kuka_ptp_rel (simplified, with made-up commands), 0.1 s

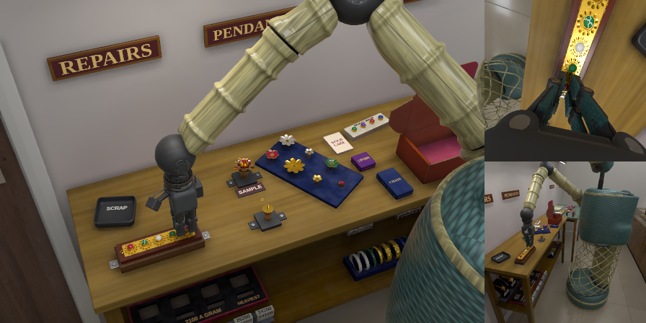R joints 128 -5 45 97 136 49 1, 665 183 72, 0 -1 -100, 91 -42 0, 11. Torso joints 600. Base. Camera -14 701 1095, 49 -52 -70, -73 -68 -1

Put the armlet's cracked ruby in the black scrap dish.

PTP_REL {A1 -0.73, A2 0.36, A3 0.96, A4 -1.78, A5 -0.58, A6 1.94, A7 -3.24}
GRIP(0.1)
